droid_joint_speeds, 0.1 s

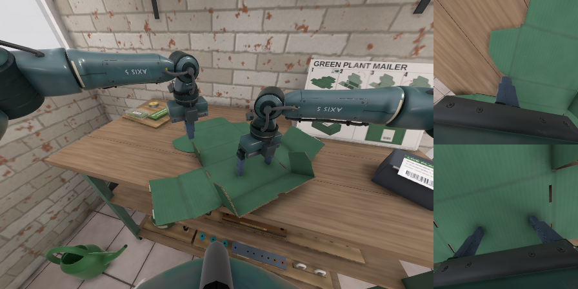R joints 106 35 -103 106 -79 83 -137, 435 -120 15, 1 0 -100, 44 -90 0, 100. L joints 113 20 -107 80 -71 86 -99, 521 88 76, 6 3 -100, 43 -90 0, 0. Torso joints 260. Base. Head 0 38. Camera 114 1 351, 79 0 -61, 0 -100 0

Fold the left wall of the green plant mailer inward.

[0.00, 0.00, 0.00, 0.01, 0.00, 0.00, 0.00, 0.09, -0.23, -0.02, -0.03, -0.11, -0.05, -0.12, -0.09, 1.00, 0.001, 0.000, 0.000, 0.00, 0.00, 0.00]
